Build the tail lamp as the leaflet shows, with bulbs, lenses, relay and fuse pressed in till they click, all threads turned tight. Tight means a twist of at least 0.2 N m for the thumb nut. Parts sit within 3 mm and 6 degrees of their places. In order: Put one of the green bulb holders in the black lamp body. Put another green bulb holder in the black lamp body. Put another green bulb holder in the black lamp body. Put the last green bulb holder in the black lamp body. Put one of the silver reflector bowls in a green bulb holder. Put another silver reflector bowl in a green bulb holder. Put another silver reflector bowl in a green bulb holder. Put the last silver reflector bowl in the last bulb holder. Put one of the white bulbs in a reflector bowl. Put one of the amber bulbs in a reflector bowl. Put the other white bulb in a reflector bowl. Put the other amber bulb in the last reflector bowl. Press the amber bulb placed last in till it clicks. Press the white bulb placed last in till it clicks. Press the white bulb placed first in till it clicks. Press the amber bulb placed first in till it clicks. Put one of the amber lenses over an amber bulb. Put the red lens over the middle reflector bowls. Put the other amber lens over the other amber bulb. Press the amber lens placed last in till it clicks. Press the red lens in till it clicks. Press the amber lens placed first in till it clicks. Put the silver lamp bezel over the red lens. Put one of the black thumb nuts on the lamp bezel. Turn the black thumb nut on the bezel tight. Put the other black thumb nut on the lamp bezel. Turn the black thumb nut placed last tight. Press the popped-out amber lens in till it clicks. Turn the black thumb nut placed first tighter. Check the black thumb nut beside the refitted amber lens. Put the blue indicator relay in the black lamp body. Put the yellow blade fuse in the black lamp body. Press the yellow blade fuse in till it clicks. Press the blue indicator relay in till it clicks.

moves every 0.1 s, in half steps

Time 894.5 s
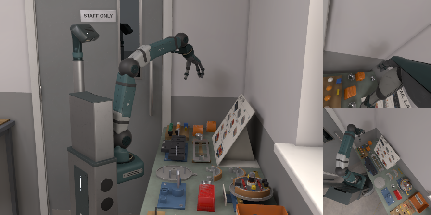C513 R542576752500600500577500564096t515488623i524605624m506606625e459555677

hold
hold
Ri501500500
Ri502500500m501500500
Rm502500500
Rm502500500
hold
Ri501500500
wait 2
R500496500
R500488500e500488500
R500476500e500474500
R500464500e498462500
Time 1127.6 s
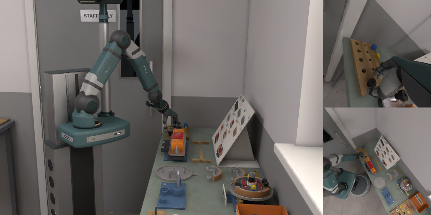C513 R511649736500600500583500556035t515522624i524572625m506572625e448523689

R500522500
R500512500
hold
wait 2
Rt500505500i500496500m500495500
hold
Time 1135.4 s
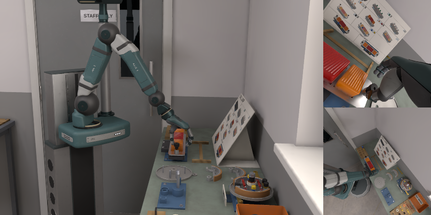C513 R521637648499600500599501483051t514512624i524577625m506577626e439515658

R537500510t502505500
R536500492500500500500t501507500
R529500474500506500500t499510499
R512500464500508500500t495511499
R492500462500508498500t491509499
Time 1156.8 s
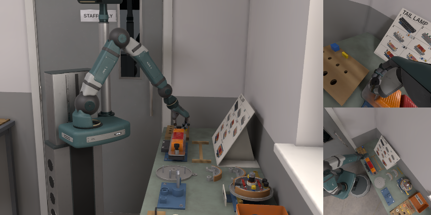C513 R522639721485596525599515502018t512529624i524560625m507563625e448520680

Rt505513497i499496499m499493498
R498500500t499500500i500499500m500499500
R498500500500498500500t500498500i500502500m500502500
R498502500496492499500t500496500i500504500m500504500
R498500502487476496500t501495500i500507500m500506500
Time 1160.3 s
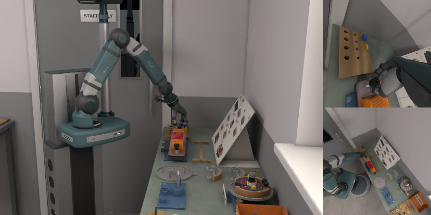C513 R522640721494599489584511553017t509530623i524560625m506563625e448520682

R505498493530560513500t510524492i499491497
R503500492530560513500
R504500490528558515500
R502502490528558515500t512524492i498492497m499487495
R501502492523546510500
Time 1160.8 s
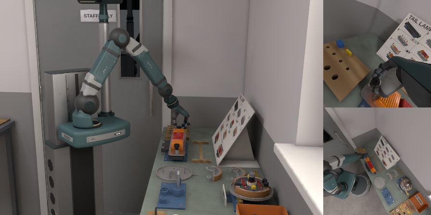C513 R522639721484597521599515507017t509530623i524560625m506564625e448520680

R501502494513524506500t513524492
R500502498504508503500
Rt514524492
hold
Rt507513497i499495499m500493498
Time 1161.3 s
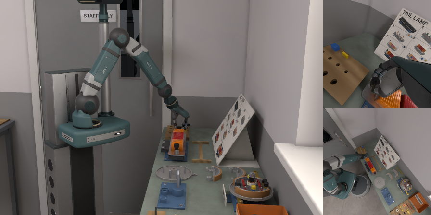C513 R522640721485596525599516502017t511530624i524560625m505564624e448520680

R500500498t499500500i500499500m500500501
R500500498498498500500t499498500i500502500m500502500
R498500498496492499500t499496500i500504500m500504500
R498500500487476496500t502495500i500508500m500506500
R499500504475452490500t504496500i499509500m500507500
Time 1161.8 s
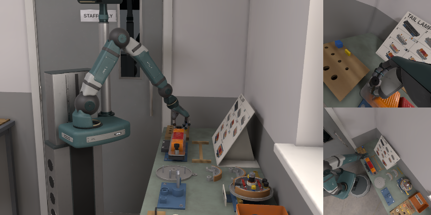C513 R522640720484597516598514513028t510525624i525566625m506569625e448520680

R499498508468436485500t504498500m501502500
R496498510466430484500t503500500i499503500
R494500509466432484500t502500500i500499500
R494500509466430482500i500499500
R495500507466430482500
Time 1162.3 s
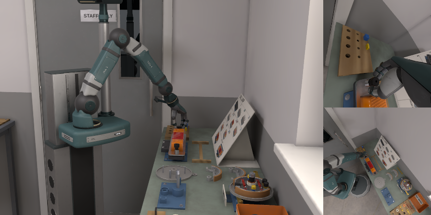C513 R522640721501598480575512565031t514524624i524570625m507570625e448520682

R493502507466430482500
R493502505474446487500
R496502501487472494500
hold
hold
hold
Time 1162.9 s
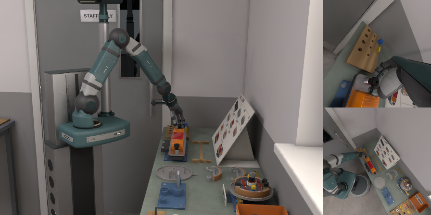C513 R522640721517593468552519583031t514524624i524570625m507570625e447520683

R500498500500500500500t501504500i500496500m500496500
hold
R500500500i500496500m500496500
Rt500503500i500496500m500496500
Rt500498500i500496500m500496500
Ri500495500m500496500
Rt500504499i500499499m500499499
Rt501515497i499494498m500495498
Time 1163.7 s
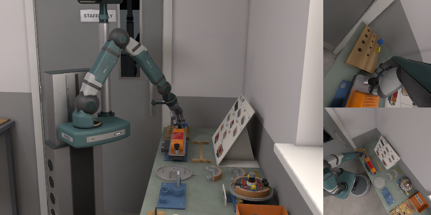C513 R522640721517593468552519583023t515526624i524563626m507563625e447520683

Rt502524493i498490496m499491496
Rt502524492i498488496m499489495
R502498500506512503500t502523492i498487496m499488495
R504498499517536509500t502523492
R505498497526554514500
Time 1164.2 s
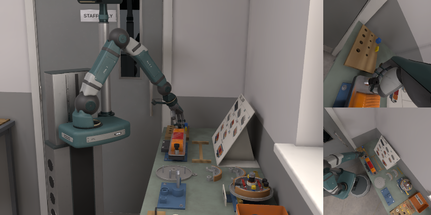C513 R522640721511595472561516578018t514529624i524562625m506563624e447520683

R505498495530560515500
R505498495530560515500
R505498493528560513500t508524492i498491497
R505498493528560513500
R504498490530560513500t512524492m499487495
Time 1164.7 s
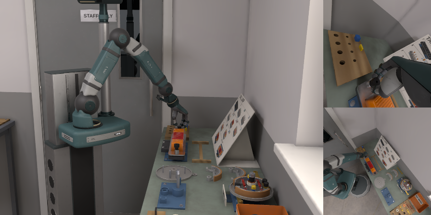C513 R522640721489599498591511539017t508530623i524559624m506564624e448520681

R504500490530560513500
R502502490530558515500t514523492
R502502490522546512500
R501502492511524506500t516523492
R501502496504508503500
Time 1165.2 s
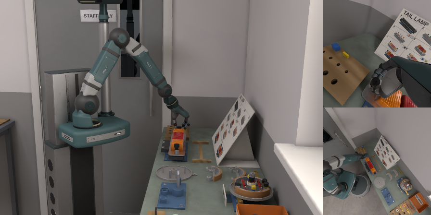C513 R522640721485596525599515502017t507530623i524559625m506564625e448520680

Rt517524492
hold
Rt509512497i499496498m500493497
R501500496t499500500i500499500m500500501
R501500496498498500500t499498500i500502500m500502500
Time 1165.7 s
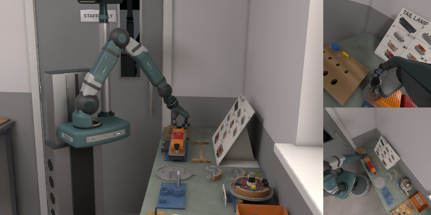C513 R522640721485596525599515502018t508529623i524560625m506565624e448520680

R499500496494492499500t500496500i500504500m500504500
R498500500487476496500t502495500i500508500m500506500
R499500504475454490500t505495500i499509500m500506500
R499498506468438485500t506497501i499508500m500502501
R497498508466432484500t505499501i500503500
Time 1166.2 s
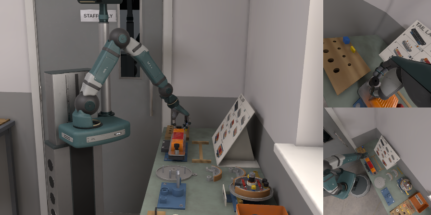C513 R522640720487599505595511529033t512523624i524570625m506571625e448520680

R494498509466430484500
R494500509466430482500t502501500i500498500m500499500
R495502507466430482500
R493502507466430482500
R493502505474444487500
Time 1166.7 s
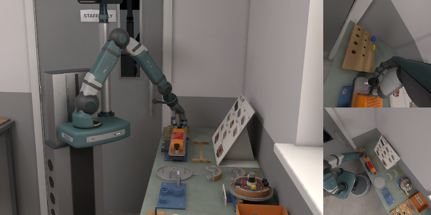C513 R522640721510595472562516577031t515524624i524570625m506570625e447520682

R496500501487472494500
hold
R500500500500500500500
hold
Rt500504501i500497501m500495500
hold
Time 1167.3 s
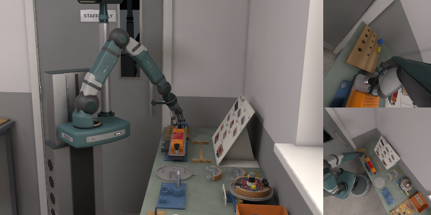C513 R522640721517593468553519583030t515525624i524569625m506569625e447520683

Rt500504500i500496500m500495500
Rt500506500i500494500m500495500
Rt500501500i500494500m500495500
Ri500494500m500499500
Rt500507498i500497499m500497499
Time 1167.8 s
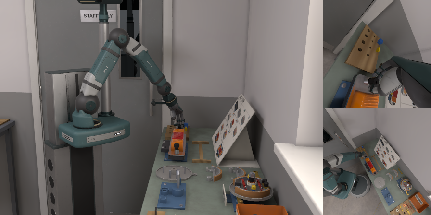C513 R522640721517593468553519583022t515527625i524563626m506564626e447520683

Rt501518494i499493497m500493496
Rt503527490i498489495m500488494
Rt503527490i498488495m500488494
R500498500506512503500i498487496m499488495
R502496500517534509500
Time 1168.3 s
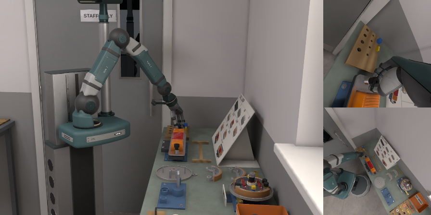C513 R522640721513594470557517580018t515530624i524563625m506563625e447520683

R504496499526552514500
R505496497530560515500
R505496495530560515500
R505498495530560513500t509526490i498490496
R505498493530560513500t512526490m500486494
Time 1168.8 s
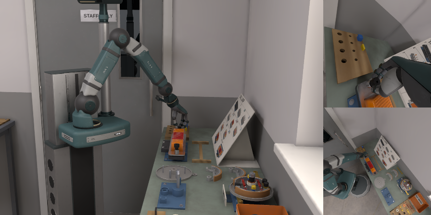C513 R522640721491599495589510544016t506531623i524559624m506564625e448520681

R506498491528560515500
R506500489528560515500t517526491i498493497m499484494
R504500488530560513500
R502502488525548510500
Rt516527490
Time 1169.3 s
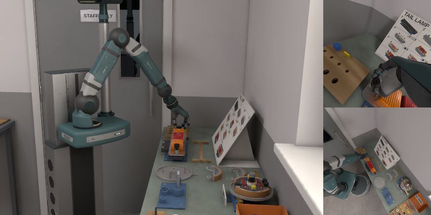C513 R522640721485596525599515503016t508531624i524559624m506565625e448520680

R501500494504508503500
R501500494500502502500
Rt517526490m499483493
hold
Rt509514497i499496499m499491497
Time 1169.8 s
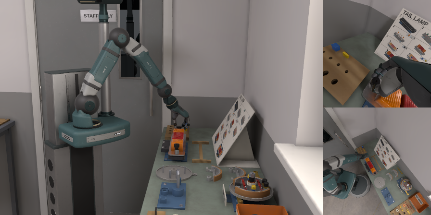C513 R522640721485596525599515502017t510531624i524559624m507565625e448520680

Rt499500500i500499500m500500501
R501500496498498500500t499498500i500502500m500502500
R501502496494492499500t500496500i500504500m500504500
R500500498487476496500t503493500i500508500m500506499
R500498502475454490500t505494500i500509500
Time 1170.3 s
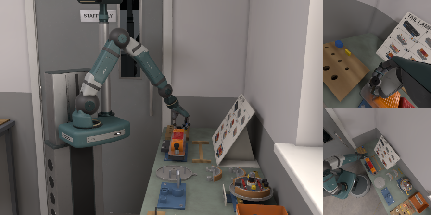C513 R522640720484597516598513514028t510525624i525566625m507571625e448520680

R499498506468438485500t505497500i499508500m500501500
R496500510466432484500i499503500
R496500510466430484500t502501500m500498500
R494500509466430484500
R493500507466430482500
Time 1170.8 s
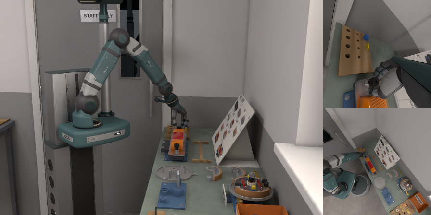C513 R522640721501598480575513565032t514524624i524570625m507570625e448520682

R493502507466430482500
R493502505474446487500
R498500502487472494500
hold
hold
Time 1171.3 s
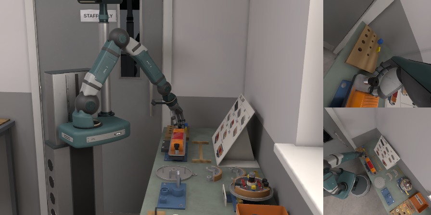C513 R522640721517593468552519583031t514524624i524570625m507570625e447520683

hold
Rt501504501i500497501m500495500
R498500500500500500500
Rt501504500i500496500m500495500
R500500500t500506500i500494500m500495500
Rt500501500i500494500m500495500
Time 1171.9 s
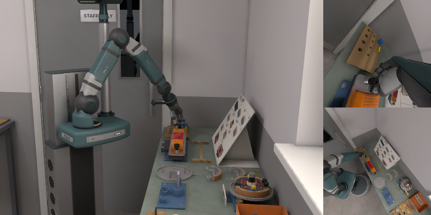C513 R522640721517593468552519583022t515528625i524565626m507565626e447520683

Ri500495500m500500499
Rt501506498i500497499m500497499
Rt501517495i499494498m499493497
Rt502526491i498490496m499488495
Rt501520494i498491497m499491496
R500498500506512503500
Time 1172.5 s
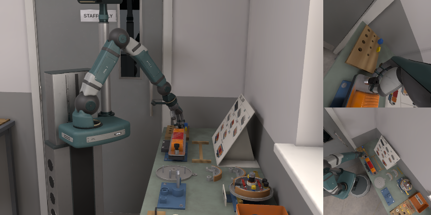C513 R522640721517593468553519583019t515529624i524563625m506563625e447520683

R502498498517536509500
R505498497526552514500
R505498497528558515500
R505498495530560515500t506521493i499492497m500490496
R505498493530560513500t508524492i499491497m500488496
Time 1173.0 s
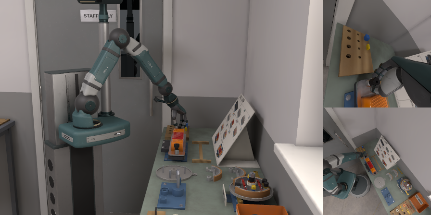C513 R521640721496599486582512557018t509530624i524561625m506564625e448520682

R505498493530560513500t510526491i498491497m500486495
R506500491530560515500t512526491
R504500490530560515500t515526491
R502502488530560513500t517526491m498485494
R502502488523546510500t519526491
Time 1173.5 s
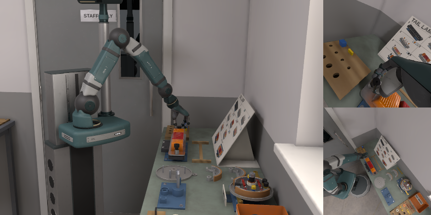C513 R522639722485597519599513511017t508531624i523559624m508565625e448520680

R502502490511524506500
hold
R501502496500502502500
Rt516526490m498483493
hold
Rt509514496i499496498m499491497
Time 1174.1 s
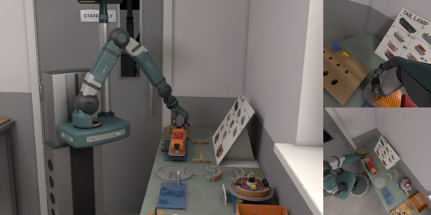C513 R522640721485596525599515502017t510530624i524559625m507565625e448520680

Rt499500500i500499500m501500500
R501500494t499498500i500502500m501502500
R501498494t500496500i500504500m500504500
R501492496t503493500i500509500m500507500
R500482498t505493500i500510500m499506500
R500476498t505496501m499502500
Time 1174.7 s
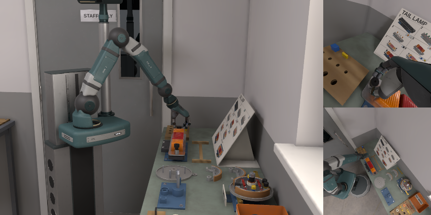C513 R522638720484596525599516501032t511523624i524568625m507572625e447519679

R500472500i500503501m499499500
R500478500
R500488500t501501500
R500496500t501501500
hold
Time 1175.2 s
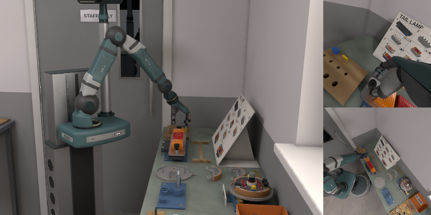C513 R522634720484596525599516501034t514523625i524571626m506571625e444518678

hold
R497490491t501501500i500499500m500499500
R498480477496498499500
R496482451492496497500m500499500
R492490426488494496500
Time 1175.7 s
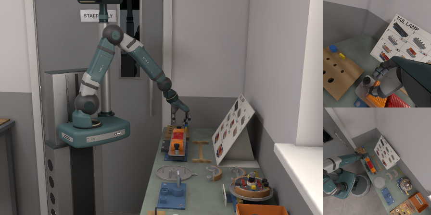C513 R521631713485597521599514503032t515523625i524570626m506570625e441516675

R490498403485492495500
R492500393483490495500
R492502389481492495500
R491502387480492497500
R489502385480494497500
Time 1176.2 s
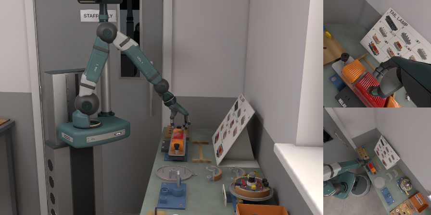C513 R519631686489599505599511508032t515523625i524570626m506570625e435514668

R491504385480494497500
R491504385480494499500
R491504385480494501500
R491502387482496501500
R492506393482496501500
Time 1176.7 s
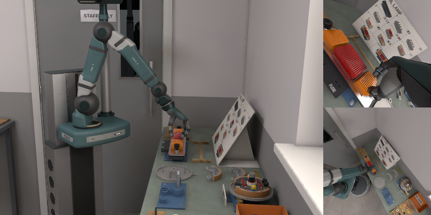C513 R517632657490599488599512510032t515523625i524570626m506570625e433513662

R494518416486496502500
R495530442489498502500
R497536469
R498532488498500500500
R499520496
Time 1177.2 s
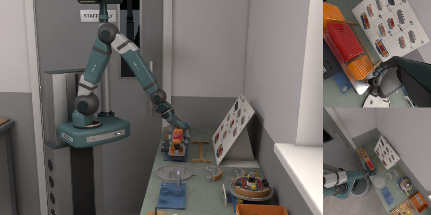C513 R516639647489598481599513511032t515523625i524570626m506570625e438515659

hold
hold
hold
Rt500506500i500494500m500495500
hold
Ri500493500m500495500
